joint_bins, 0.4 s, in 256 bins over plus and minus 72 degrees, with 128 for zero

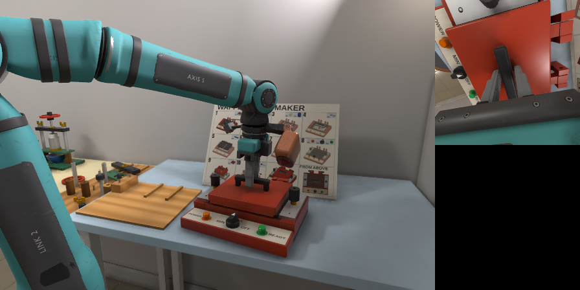R joints 47 -17 121 3 76 62, 347 -298 98, 2 4 -100, 94 -35 0, 26. Camera -349 -310 368, 96 14 -24, 14 -99 -2

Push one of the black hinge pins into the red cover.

128 128 126 128 131 128 61
